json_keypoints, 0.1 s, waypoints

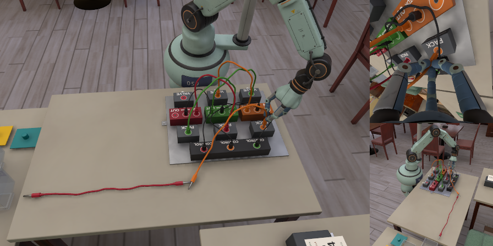R 365 271 114, 5 -41 -91, 79 57 -22, 6, tips 0 -11 147, 7 5 146, -11 7 147. Base. Camera 1067 -35 884, -65 -1 -76, -3 100 1
{"arm": {"points": [359.2, 320.1, 222.9, 355.0, 263.3, 116.5, 375.2, 277.9, 110.9], "thumb": [0.0, -10.8, 146.6], "index": [7.3, 5.1, 146.1], "middle": [-10.5, 7.1, 147.0]}, "base": [0.0, 0.0, 0.000]}

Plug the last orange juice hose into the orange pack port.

{"arm": {"points": [363.1, 294.7, 228.7, 350.8, 256.7, 114.0, 380.4, 279.5, 109.4], "thumb": [0.0, -16.8, 146.6], "index": [14.3, 7.6, 146.5], "middle": [-14.3, 8.2, 146.3]}, "base": [0.1, 0.3, 0.000]}
